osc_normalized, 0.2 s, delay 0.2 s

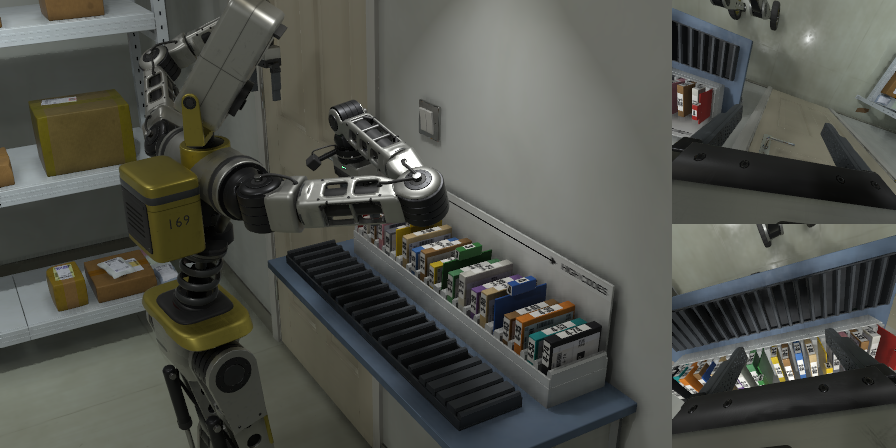R 306 -172 262, 14 -1 -99, 12 99 0, 109. L 380 360 396, 0 0 -100, 0 100 0, 110. Base. Camera -590 -1447 941, 50 76 -41, 83 -56 -3

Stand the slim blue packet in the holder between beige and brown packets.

done
